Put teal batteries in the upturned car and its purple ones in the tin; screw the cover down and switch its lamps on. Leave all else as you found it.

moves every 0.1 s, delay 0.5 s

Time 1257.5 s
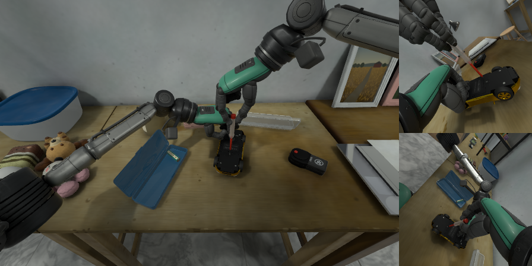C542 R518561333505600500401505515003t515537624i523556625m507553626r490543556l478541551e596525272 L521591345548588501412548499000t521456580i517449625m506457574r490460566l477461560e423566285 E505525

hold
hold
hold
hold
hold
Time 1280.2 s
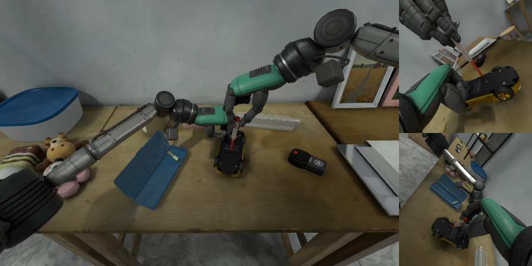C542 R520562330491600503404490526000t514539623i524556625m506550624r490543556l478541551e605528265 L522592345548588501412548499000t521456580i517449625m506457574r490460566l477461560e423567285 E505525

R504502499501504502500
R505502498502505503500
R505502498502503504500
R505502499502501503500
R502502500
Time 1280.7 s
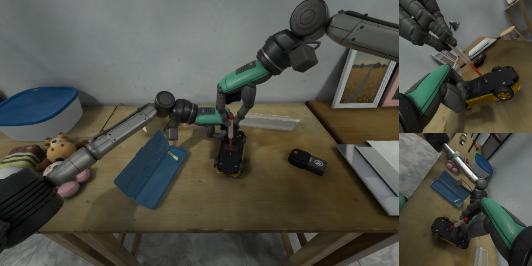C542 R517562333501600496403502526000t514539623i524556625m506550624r490543556l478541551e598525271 L522592345548588501412548499000t521456580i517449625m506457574r490460566l477461560e423567285 E505525

hold
hold
R498502502498500498500
R496502504497500496500
R495502504497500496500
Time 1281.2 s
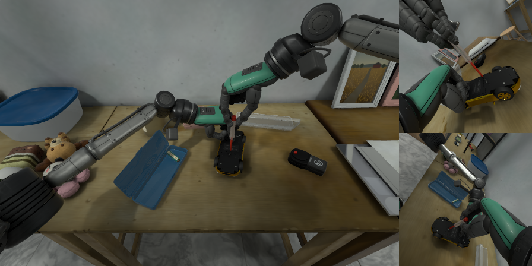C542 R519562332496600500405497531000t514539623i524556625m506550625r490543556l478541551e602525267 L522592345548588501412548499000t521456580i517449625m506457574r490460566l477461560e423567285 E505525

R496502504498499497500
R499502503498497498500
R500502502499494499500
R500502501499493500500
R500502501500493501500
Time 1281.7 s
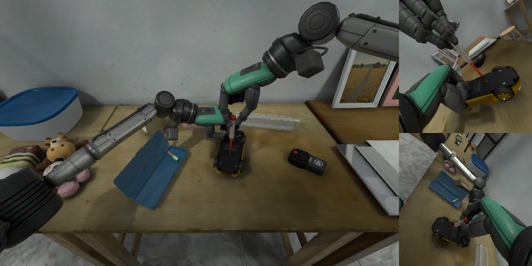C542 R518562332499600498405499531000t514539623i524556625m506550625r490543556l478541551e600525268 L522592345548588501412548499000t521456580i517449625m506457574r490460566l477461560e423567285 E505525

R503502500500495502500
R505502498501498503500
R506502498502500504500 Li500499500
R506502498503501504500
R505502498502502504500
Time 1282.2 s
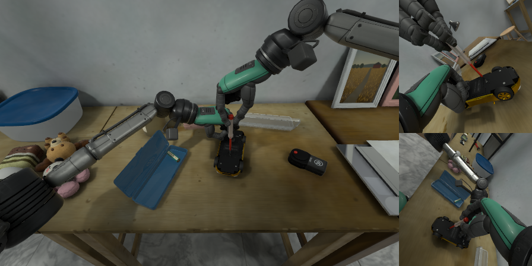C542 R517562333502600496403503525000t514539623i524556625m506550625r490543556l478541551e597525271 L522592345548588501412548499000t521456580i517449625m506457574r490460566l477461560e423567285 E505525

R504502498502503503500
R501502500500503501500
R499502502499502499500
hold
R500502502499501499500
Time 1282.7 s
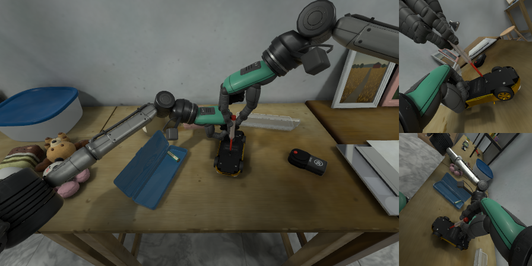C542 R519562332497600499402497521000t514539623i524556625m506550625r490543556l478541551e600527269 L522592345548588501412548499000t521456580i517449625m506457574r490460566l477461560e423567285 E505525

R501502501
hold
hold
hold
R498502503498500497500
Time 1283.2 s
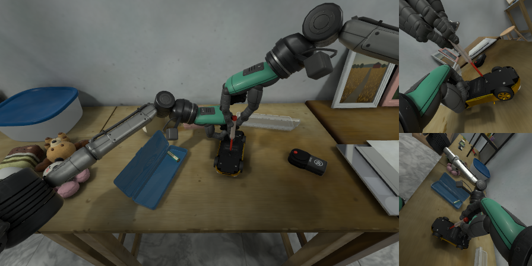C542 R519562331495600500403496525000t514539623i524556625m506550625r490543556l478541551e601527268 L522592345548588501412548499000t521456580i517449625m506457574r490460566l477461560e423567285 E505525

R495502505497499495500
R494502506497495495500e484493512
R496502505497492497500
R499502503498495498500
R501502500500501500500
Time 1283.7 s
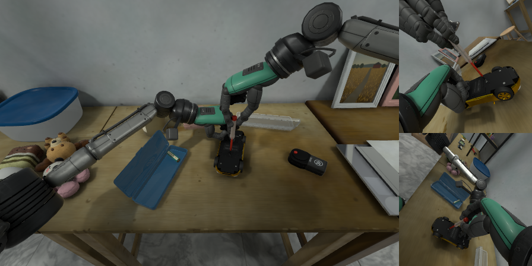C542 R519562331496600500403496526000t514539623i524556625m506550625r490543556l478541551e601527268 L522592345548588501412548499000t521456580i517449625m506457574r490460566l477461560e423567285 E505525

R509502495505503507500
R517502491508502513500
R516502493507499511500
Li500500499
R500502501500505502500
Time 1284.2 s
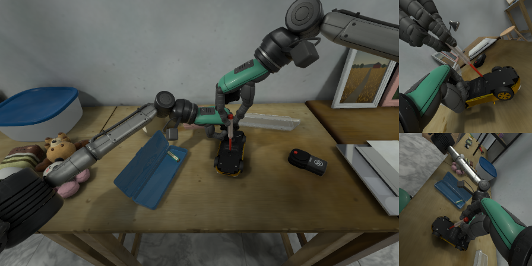C542 R517562333502600495402503519000t514539623i524556625m506550625r490543556l478541551e595525272 L522592345548588501412548499000t521456580i517449625m506457574r490460566l477461560e423567285 E505525

R499502501498512501500
hold
R499502501499502499500
R492502507496498492500t502513495i496485493
R485502511492499487500e469482526
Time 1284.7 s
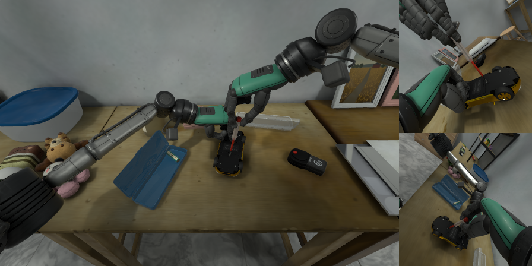C542 R521562331490599504403489520000t514539623i524556625m506550625r490543556l478541551e604529265 L522592345548588501412548499000t521456580i517450625m506457574r490460566l477461560e423567285 E505525

R486502509493501489500e474485521
Re489493508
R502502501500499500500
R505502499501495502500
R506502498502496504500
